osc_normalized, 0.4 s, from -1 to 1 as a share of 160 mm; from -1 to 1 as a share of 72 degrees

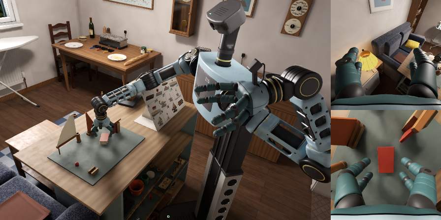R 554 -263 76, -4 -21 -98, -98 20 0, 64, tips 18 -40 131, 19 40 131, -19 39 131, -19 -39 131. L 307 409 645, 94 -10 -33, -9 -100 3, 112, tips 19 66 131, 19 -66 131, -19 -66 131, -19 66 131. Base. Camera 542 818 924, -26 -80 -54, -96 25 8

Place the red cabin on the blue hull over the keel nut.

[-0.012, -0.038, -0.182, 0.000, 0.000, 0.000, 0.11, 0.000, 0.025, 0.000, 0.000, -0.029, 0.000, 0.000, -0.034, 0.000, 0.000, 0.034, 0.000, 0.000, 0.000, 0.000, 0.000, 0.000, 0.000, -1.00, 0.000, 0.000, 0.000, 0.000, 0.000, 0.000, 0.000, 0.000, 0.000, 0.000, 0.000, 0.000, 0.000, 0.000, 0.000]
